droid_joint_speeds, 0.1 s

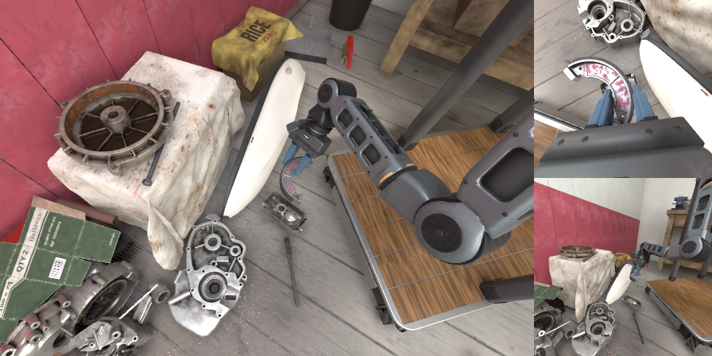R joints 120 -26 -39 108 10 -98 71, 547 -184 273, 41 23 -88, 47 -88 -1, 35. Torso joints 22. Camera 748 168 907, -16 -45 -88, -97 24 6

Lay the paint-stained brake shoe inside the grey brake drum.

[0.22, 0.40, -0.34, 0.19, 0.27, -0.38, 0.48, 1.00, 0.000]
